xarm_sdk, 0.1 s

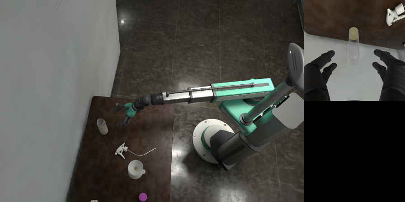R 491 831 205, 27 70 -66, -93 36 0, 96, tips 18 -56 147, 18 56 146, -18 56 146, -18 -56 146. Camera -42 1083 1667, 30 -31 -90, -62 -79 6
arm.set_servo_cartesian([491.4, 830.9, 204.8, 179.9, 48.7, -111.3])
arm.set_gripper_position(649)
arm.move_thumb(18.4, -56.0, 146.8)
arm.move_index(18.4, 56.3, 146.4)
arm.move_middle(-18.4, 56.3, 146.4)
arm.move_ring(-18.4, -55.9, 146.4)

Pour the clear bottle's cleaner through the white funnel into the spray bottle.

arm.set_servo_cartesian([491.5, 831.0, 181.0, 180.0, 49.6, -111.3])
arm.move_thumb(18.4, -56.2, 146.7)
arm.move_index(18.4, 55.9, 146.3)
arm.move_middle(-18.4, 55.9, 146.3)
arm.move_ring(-18.4, -56.0, 146.3)
